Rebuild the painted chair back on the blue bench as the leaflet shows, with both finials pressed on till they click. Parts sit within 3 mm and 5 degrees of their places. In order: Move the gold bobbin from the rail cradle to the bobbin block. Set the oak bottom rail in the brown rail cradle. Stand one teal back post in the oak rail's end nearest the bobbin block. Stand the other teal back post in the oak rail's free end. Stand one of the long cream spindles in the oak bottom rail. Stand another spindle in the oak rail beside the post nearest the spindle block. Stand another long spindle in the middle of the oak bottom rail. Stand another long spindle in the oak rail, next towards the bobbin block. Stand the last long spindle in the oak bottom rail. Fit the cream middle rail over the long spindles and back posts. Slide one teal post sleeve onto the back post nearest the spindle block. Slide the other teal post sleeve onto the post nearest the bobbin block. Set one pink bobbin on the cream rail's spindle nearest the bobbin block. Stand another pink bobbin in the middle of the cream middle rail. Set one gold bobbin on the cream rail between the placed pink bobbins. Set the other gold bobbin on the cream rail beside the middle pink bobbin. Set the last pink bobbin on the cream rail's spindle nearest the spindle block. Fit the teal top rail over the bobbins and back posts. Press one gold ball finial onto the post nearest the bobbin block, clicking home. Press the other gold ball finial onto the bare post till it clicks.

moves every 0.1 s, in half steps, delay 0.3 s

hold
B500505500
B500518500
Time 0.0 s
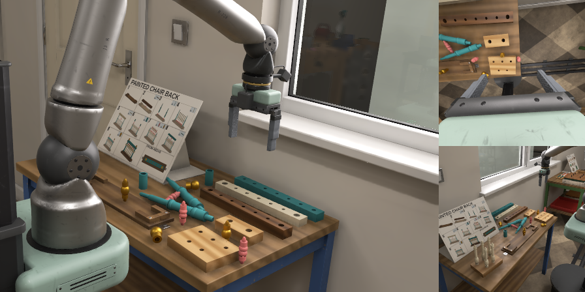C517 R525585545500600500570500429110e453490505

B500531500
B500535500
B500526500
hold
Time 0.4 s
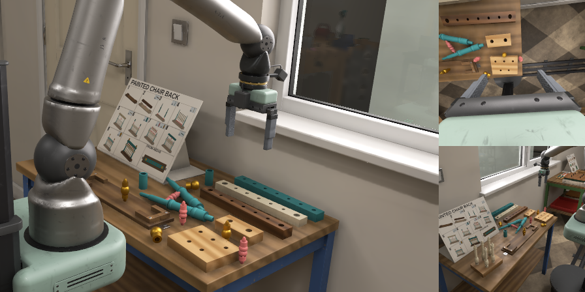C517 R522585548500600500570500429110e451490507

hold
hold
hold
hold
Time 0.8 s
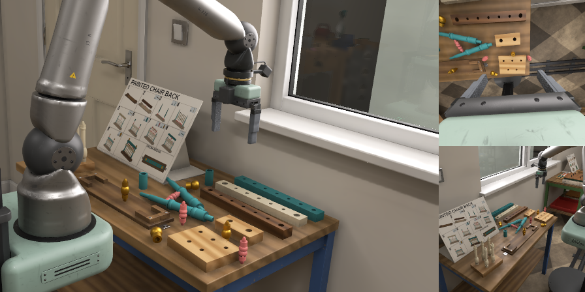C517 R515585555500600500570500429110e443490515

R494504504500500500460
R481510513500500500460
R461522528500500500460
R442534540500500500460
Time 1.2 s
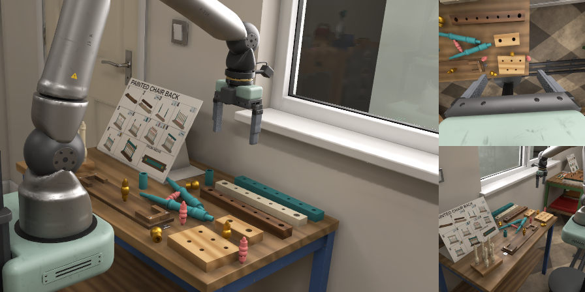C517 R516585554500600500570500428108e444490514

R430542549
R424544553
R422544553
R422544553
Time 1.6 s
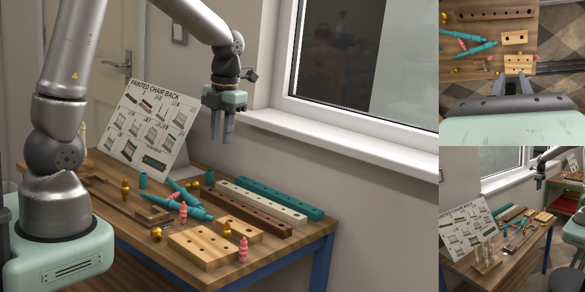C517 R506591562500600500570500429030e442490515

R422544555
R422542555
R422542553
R422542553
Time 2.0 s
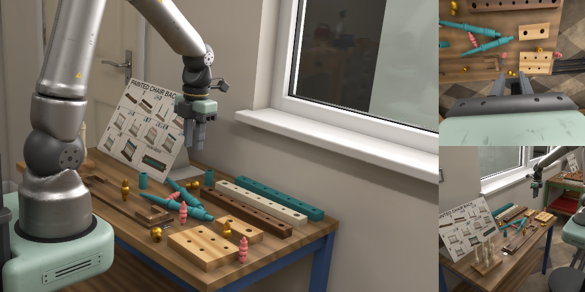C517 R489601573500600500570500429030e440490518

R422542555
R422542555
R424544555
R424544553
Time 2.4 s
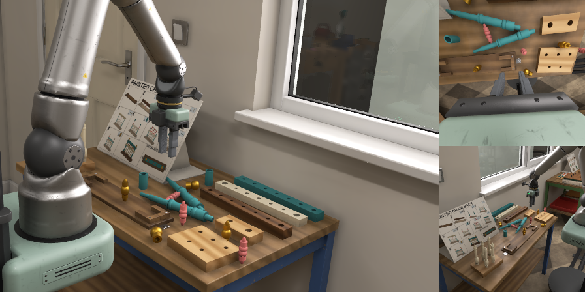C517 R472610586500600500570500428030e439491525

R424546553
R428550551
R440554542
R457552528
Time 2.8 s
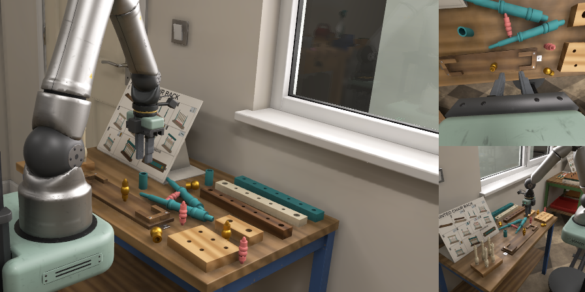C517 R455620598500600500570500428030e439495536

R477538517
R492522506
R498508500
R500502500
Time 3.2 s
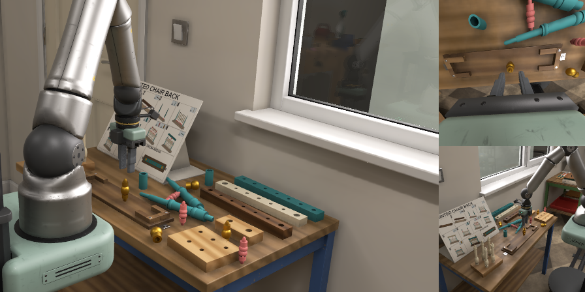C517 R443632606500600500570500429030e437501549

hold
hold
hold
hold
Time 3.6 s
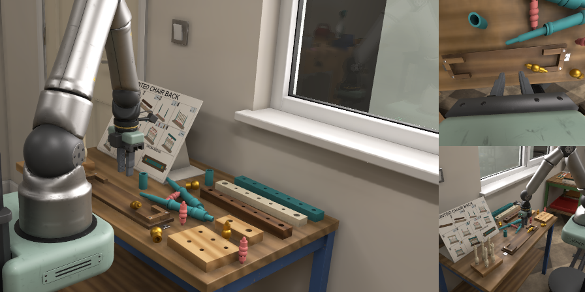C517 R443633606500600500570500429030e437503552

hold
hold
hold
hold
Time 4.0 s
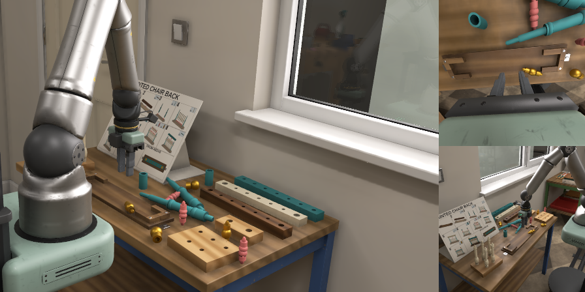C517 R443633606500600500570500429030e437503552

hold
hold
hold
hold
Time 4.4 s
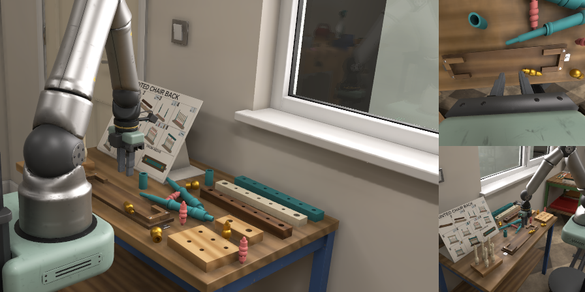C517 R443633606500600500570500429030e437503552

R502502492500506502507
R505504486498518504500
R505504482498534508500
R505504480500548512500
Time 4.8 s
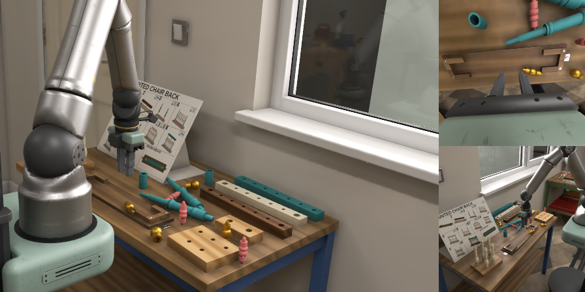C517 R443633606500600500570500428030e437503552

R505504478501556514500
R505504480501558516500
R505506480503558520500
R505506480503558520500
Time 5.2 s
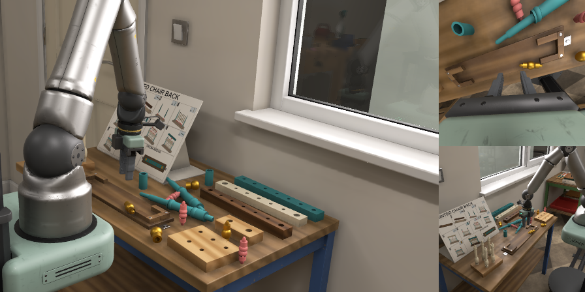C517 R444634602493600500546504411037e439502550

R505504482503558522500
R503504484505558522500
R505506482505558522500
R505506482503558522500
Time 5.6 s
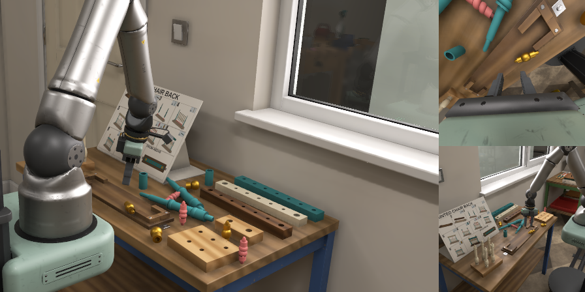C517 R445635598480598509502509400037e445501547

R507508484501558522500
R507510486501556520500
R506510488503552516500
R506508490505548514500
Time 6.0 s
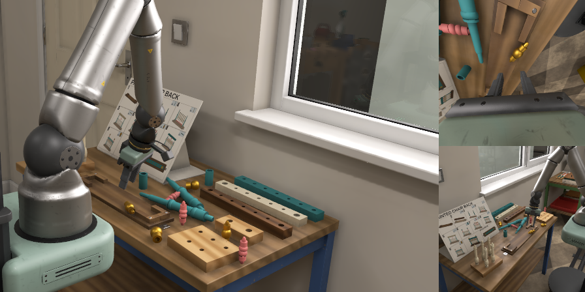C517 R446637594471593523456508410037e454501541

R506512492504540512500
R504512492502530508500
R502510494502522506500
R506504496504520504500
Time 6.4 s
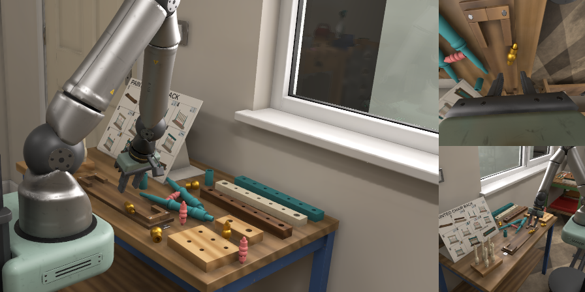C517 R447639591471589536425503434037e469504533

R506506500504520504500
R504508500504520504500e555562464
R502512500502514502500
R500514500
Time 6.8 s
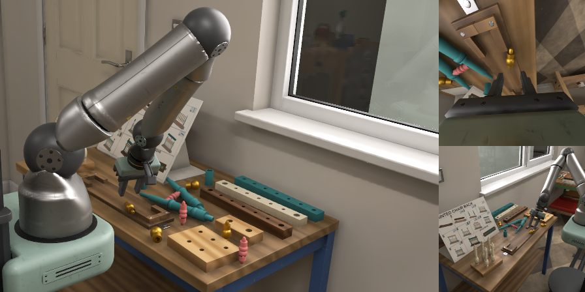C517 R448641590475587542415501448037e495521517

R500510502500502500500e510516500
R500504500e502504502
Re500498500
hold
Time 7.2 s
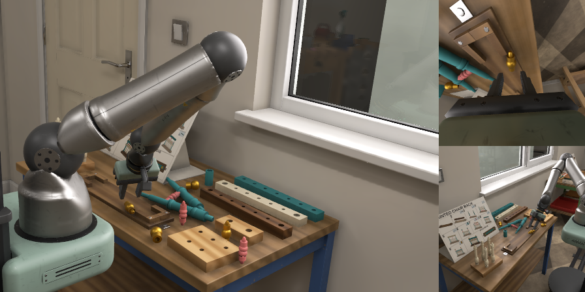C517 R448644590477586545411500455037e504531512

hold
hold
Re490486510
Re469462525
Re457450534
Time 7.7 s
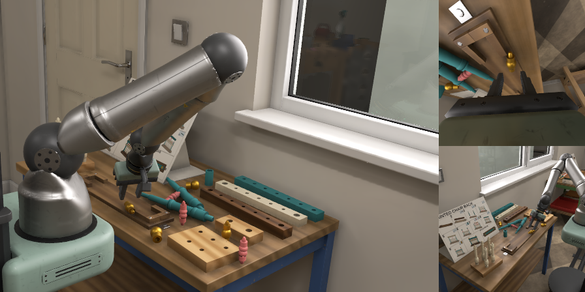C517 R448644590477586545410500455037e504532512

Re459454532
Re463464529
Re467470525
Re471476521
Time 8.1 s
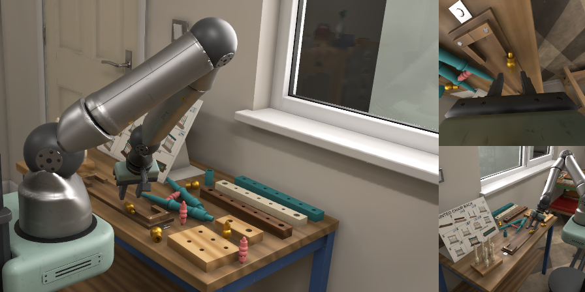C517 R448644590477586545410500455037e499525517

Re475480519
Re475482517
Re477484517
Re477484517
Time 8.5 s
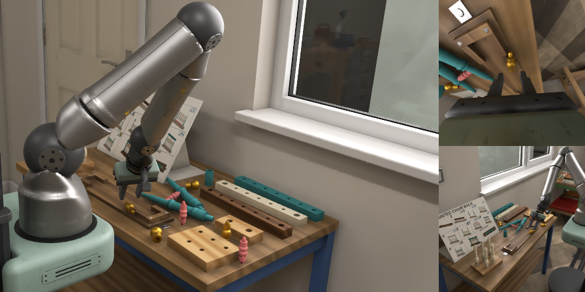C517 R448644590477586545410500455037e492519522

Re477486515
Re477486515
R500500500e477488515
Re477488517
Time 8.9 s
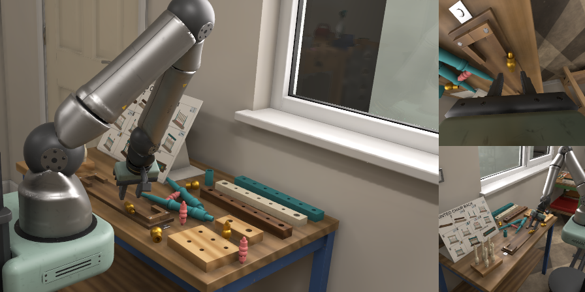C517 R448644590477586545411500455037e487515526

Re475486519
Re471486519
Re469486521
Re465486523
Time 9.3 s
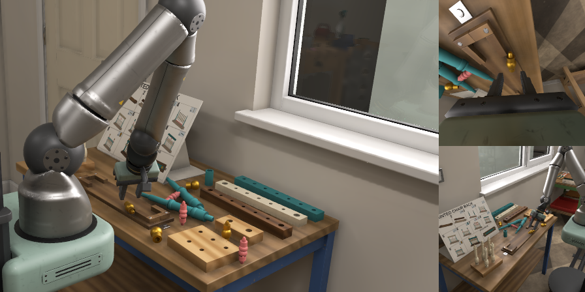C517 R448644590477586545410500455037e482512529

R500500500e469488521
Re484494509
hold
hold
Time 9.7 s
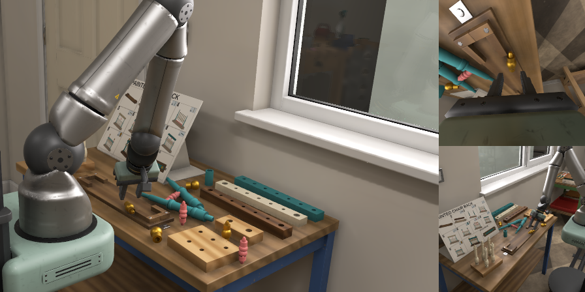C517 R448644590477586545410500455037e475509534

hold
R500496502492500496500
R500490504482500491500
R500488504469500485500
R500488502453500476500e423474533
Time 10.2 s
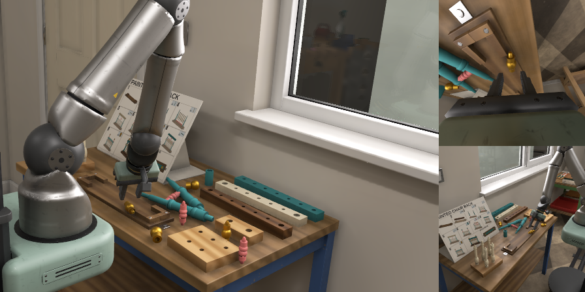C517 R448644590477586545410500455037e473508535

R496488502445500472500e404480554
R496486500443500472500e407494562
R504492496441502470500e415512575
R502500494441500470500e418530587
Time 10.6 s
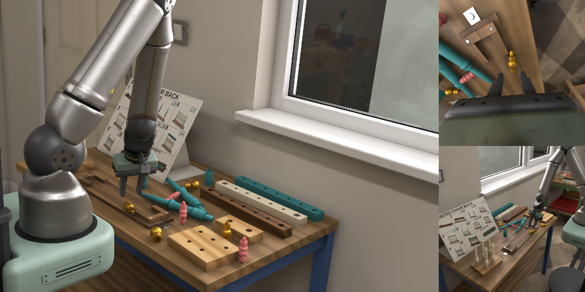C517 R449642591488596524410500456037e463504538

R504510492443500472500e420546593
R504516490449500474500e422556589
R502518494467500483500e443546564
R502516496484500491500e471528535
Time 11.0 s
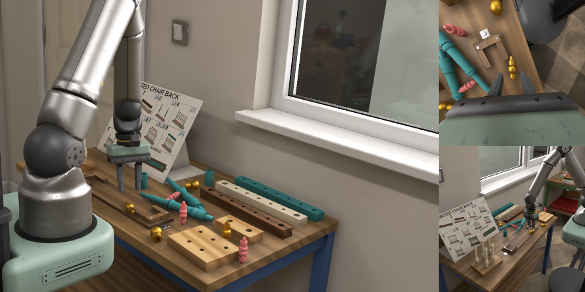C517 R448640590509598481410500456037e445506554

R504510498
R500506500
hold
hold
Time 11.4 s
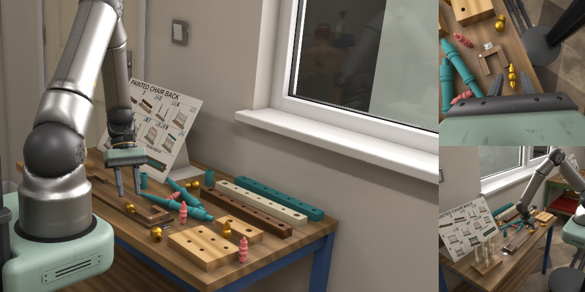C517 R449643589521587456410500456037e433515568

R500508500
R500518500500502500500e487512514
R500530500e477522523
R498538500e475526525
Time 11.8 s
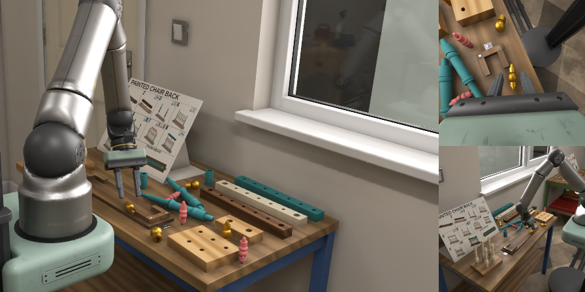C517 R449644589522587456410500456037e432515568

R500534500e481524521
R500522500e485518515
R500510500
R500504500
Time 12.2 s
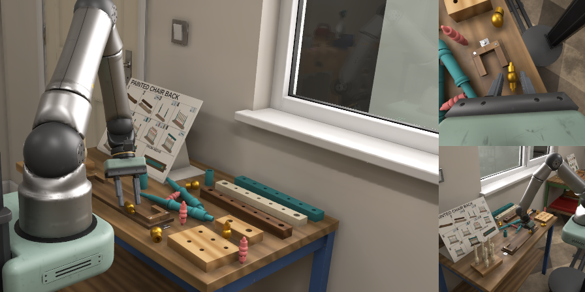C517 R449651589521587455410500457037e429519573

hold
R500500500500500500463
hold
hold
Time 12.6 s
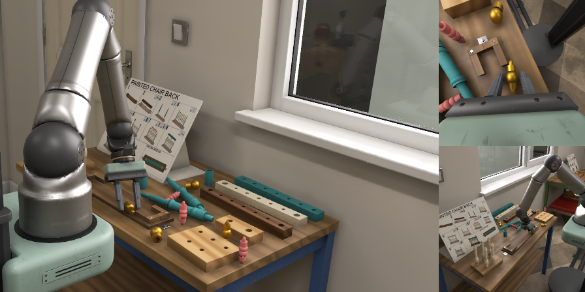C517 R449653589521587455410500457037e427522575

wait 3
R502494500
R502486500e488492494
R502474498e481482485
R502462494504498502500e491468472
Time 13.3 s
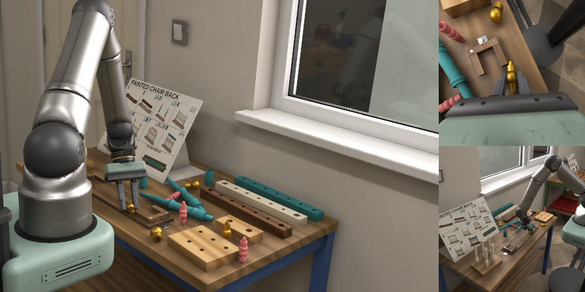C517 R449653589521587455410500457024e427522575

R521452481516494511500
R537450467527490519500
R546460456537486529500
R548474454543484534500
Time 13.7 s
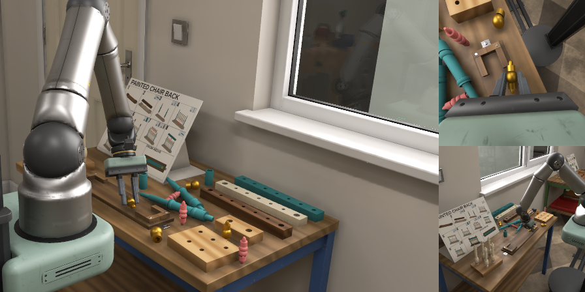C517 R449648588521588457410500456024e425517571

R546484458539486532500e576458409
R538490461533488529500e567476427
R535492465529488527500e569486431
R535492465529490525500e573492431
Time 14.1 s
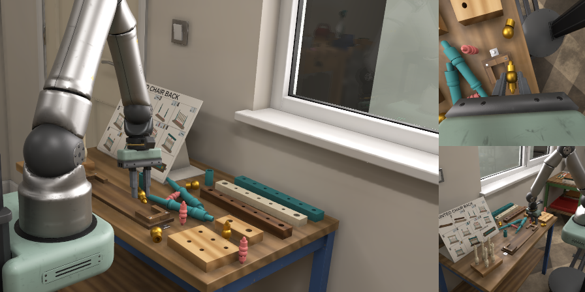C517 R459639579505598483415495447024e439502550

R535492465531490525500e573500431
R535492463531488527500e573506435
R542492458535486531500e577516437
R548490452543486536500e589528433
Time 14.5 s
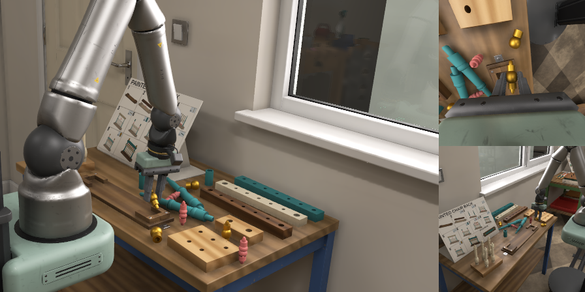C517 R467637571485599506421492439024e454498534

R552488446547484538500e599542428
R554490444545484538500e605558428
R554500442542482540500e609578434
R552508440540482540500
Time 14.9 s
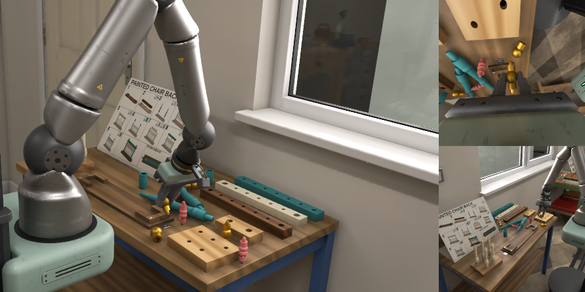C517 R475635562462588530429493430024e471501520

R544522450529488529500
R529534465515492517500
R515532483506496508500
R506520494
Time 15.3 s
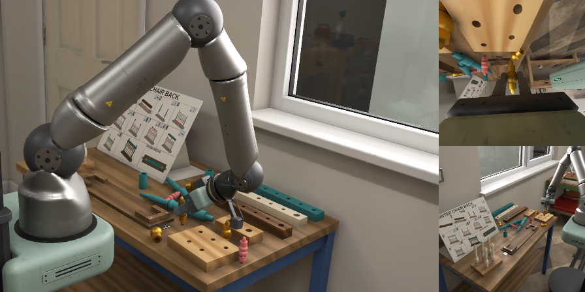C517 R487635550435559548440499420024e494517505

R500510498
hold
hold
hold
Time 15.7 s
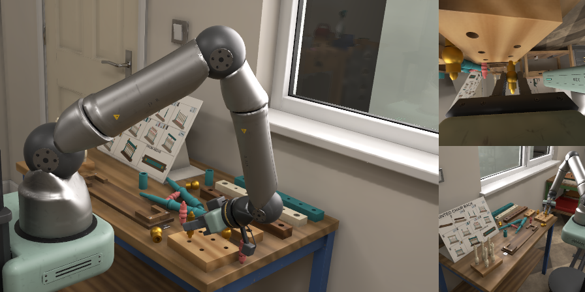C517 R492641545429549550443500418024e502528501

R500502502
R500506502500498500500
R500510500
R500510500
R500510500
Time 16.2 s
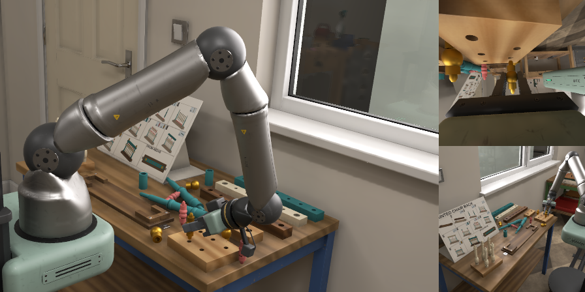C517 R492641545429550550443500418024e503528501

R500510500
R500510500
R500510500
R500510500
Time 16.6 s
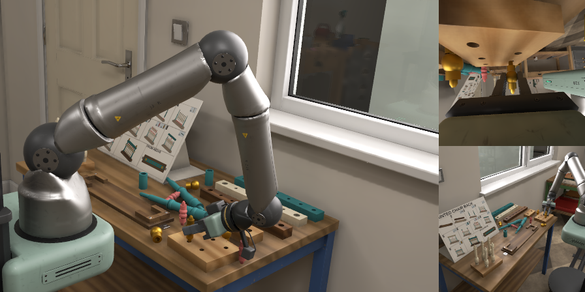C517 R492643545428549549444500417024e504530501

hold
hold
R500500500
hold
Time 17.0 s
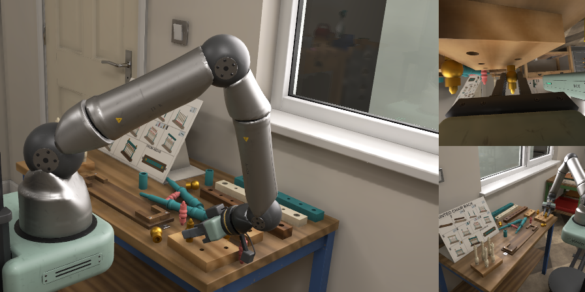C517 R491645545428549549444500417024e505532502

hold
hold
R500500500500500500510
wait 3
R502500500
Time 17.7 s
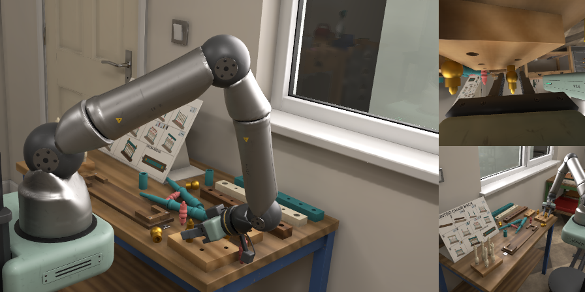C517 R491645545428550549443500418034e505532502

R506496496
R514492491
R525484483
R531478481500500500518
R528468489500500498500
R528460505496502494500
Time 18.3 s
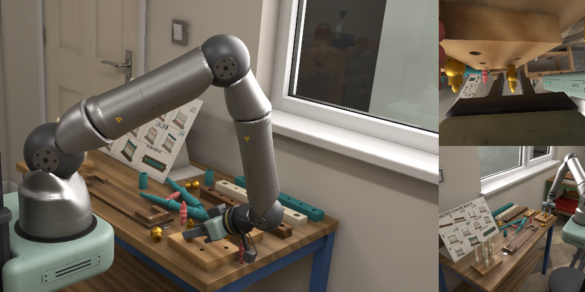C517 R493645544428550549443500418034e505531501

R535452529489504484500
R542452554481506475500
R545466574475508469500
R547484584473510467500
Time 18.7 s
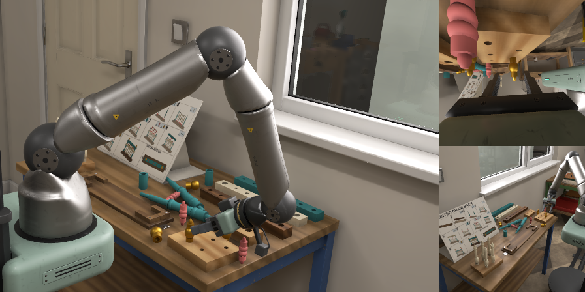C517 R500638542430552549443500418052e502527501

R545500588471510467500
R540512590471508465500
R538518592471508465500
R538522590471510465500
